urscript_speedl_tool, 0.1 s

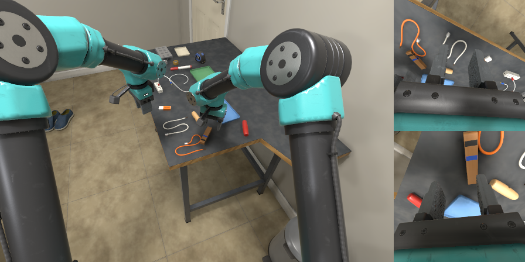R 64 610 599, 0 100 0, -94 0 35, 50. L -201 512 594, 0 100 0, -62 0 78, 34. Camera 1500, 0 74 68, 100 0 0

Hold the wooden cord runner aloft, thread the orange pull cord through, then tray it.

speedl(in_tool([-0.004, 0.069, 0.064, 0.03, -0.01, 0.17]), a=5) # right
rq_move(121) # right
speedl(in_tool([-0.027, -0.038, 0.031, 0.00, 0.01, 0.35]), a=5) # left
rq_move(163) # left
